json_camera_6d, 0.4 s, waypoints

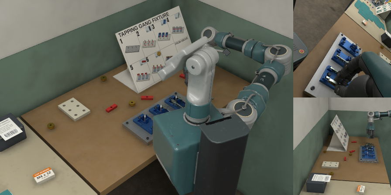R 206 -55 1729, -2 81 59, -73 39 -56, 0, tips 15 40 125, 24 55 126, 6 55 125, -10 42 56, -22 41 51. Base. Camera 1159, 0 -78 -62
{"arm": {"position": [0.206, -0.055, 1.729], "rotation": [0.685, 0.437, -0.582, -0.728, 0.390, -0.564], "gripper": 0.000, "thumb": [0.015, 0.040, 0.125], "index": [0.024, 0.055, 0.126], "middle": [0.006, 0.055, 0.125], "ring": [-0.010, 0.042, 0.056], "little": [-0.022, 0.041, 0.051]}, "base": [0.000, 0.000, 0.000]}

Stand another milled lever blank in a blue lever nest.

{"arm": {"position": [0.082, 0.025, 1.663], "rotation": [0.694, 0.404, -0.596, -0.720, 0.385, -0.577], "gripper": 0.000, "thumb": [0.017, 0.060, 0.117], "index": [0.022, 0.044, 0.122], "middle": [0.005, 0.046, 0.120], "ring": [-0.010, 0.042, 0.056], "little": [-0.021, 0.040, 0.052]}, "base": [0.000, 0.000, 0.000]}
